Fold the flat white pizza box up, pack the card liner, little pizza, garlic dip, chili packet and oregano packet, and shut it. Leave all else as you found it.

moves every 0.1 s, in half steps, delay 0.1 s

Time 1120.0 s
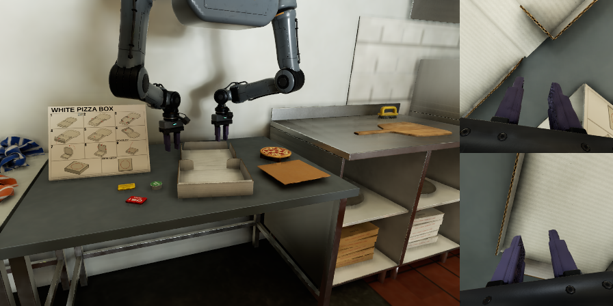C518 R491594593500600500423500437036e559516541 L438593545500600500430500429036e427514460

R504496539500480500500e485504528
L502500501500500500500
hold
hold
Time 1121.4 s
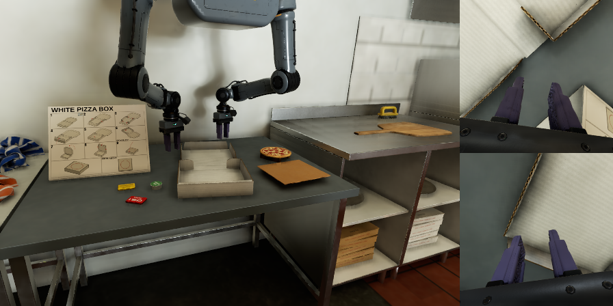C518 R492593599499600500430499428036e557517545 L439593545500600500430500429036e429514459

B467477477
B461473473
B456470468
B451467465
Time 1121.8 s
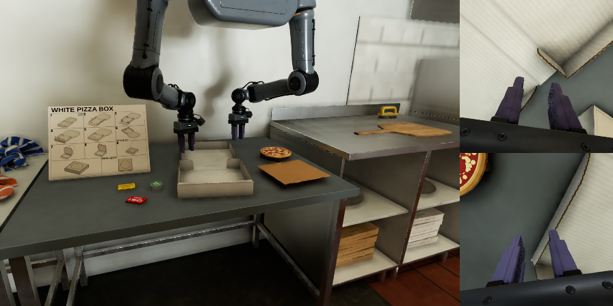C518 R515593592500600500426499433036e574517533 L458593541500600500425500434036e441514457

B447465463
B446464462
B446463461
B446464461
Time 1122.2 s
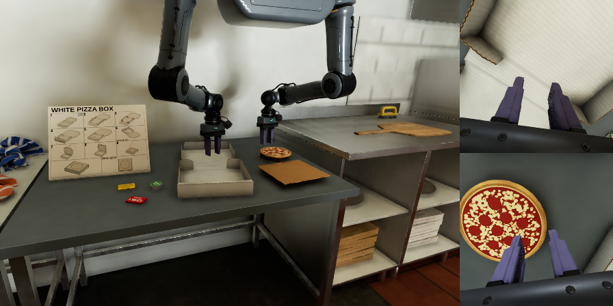C518 R545593579500600500419499441036e602517511 L483593534500600500419500441036e460514450

B448466463
B452468466
B457470470
B463474473
